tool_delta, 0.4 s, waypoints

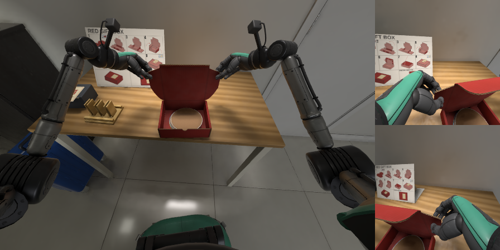R 133 283 501, -67 74 2, 5 2 100, 15, tips 15 32 124, 21 62 125, 4 63 125, -12 61 122, -28 63 109. L -147 284 490, 66 75 5, 10 -1 -100, 12, tips 16 -36 123, 21 -62 125, 4 -64 125, -13 -62 122, -27 -64 110. Base. Camera 1245, 2 77 63, 100 -2 0

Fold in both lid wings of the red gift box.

R500500508500500500495t500502500i500496500m500496501r500497500l500497500 L500501508500500500488t501479492i499514496m501510498r500504500l500504500 B500500500
